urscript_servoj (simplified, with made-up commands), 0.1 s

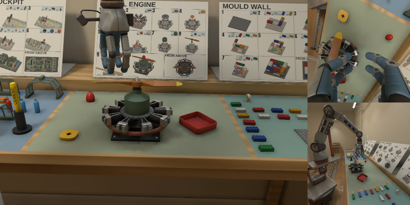R joints -35 26 107 0 47 -42, 717 304 158, 0 1 -100, 23 97 1, 33, tips 18 -24 147, 18 24 146, -18 25 147, -18 -24 146. Torso joints 393. Base. Camera 390 -319 355, 55 74 -40, 81 -59 2
servoj([-0.6142, 0.4511, 1.8703, 0.0074, 0.8131, -0.7347])
rq_move(189)
set_thumb([0.018, -0.024, 0.147])
set_index([0.018, 0.024, 0.146])
set_middle([-0.018, 0.025, 0.147])
set_ring([-0.018, -0.024, 0.146])
set_torso([0.393])
set_base([0.000, 0.000, 0.0000])

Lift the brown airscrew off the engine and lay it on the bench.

servoj([-0.5322, 0.3866, 1.9167, 0.0032, 0.8390, -0.6043])
set_middle([-0.018, 0.024, 0.146])
set_base([0.000, 0.000, -0.0002])
